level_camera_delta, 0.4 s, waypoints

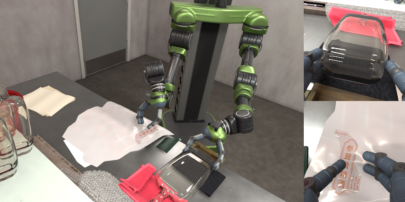R 17 601 743, -37 84 -41, -79 -5 60, 27, tips 0 -23 146, 12 22 147, -12 21 146. L 222 598 559, -55 35 -76, -81 0 59, 103, tips 0 60 146, 12 -59 147, -12 -60 147. Camera 1403, 4 55 84, 100 -7 0

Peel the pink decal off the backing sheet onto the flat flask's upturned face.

R508504499518523476500t500499500i500500500m500500500 L500501500500500500486t500491501i500506502m500510502
